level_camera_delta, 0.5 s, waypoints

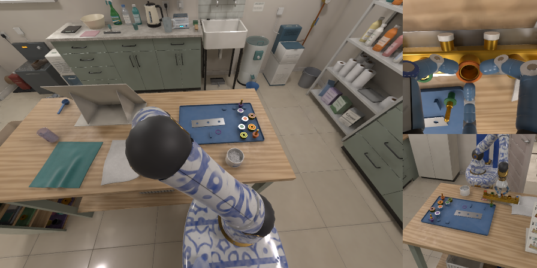R -148 651 346, -1 100 -2, -85 0 52, 33, tips 0 -26 133, 21 11 132, -21 12 132. Base. Head -4 54. Camera 1588, 0 81 59, 100 0 0

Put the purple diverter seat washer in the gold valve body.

R512479508500506500518t500492502i508505502m492505503 B500500500
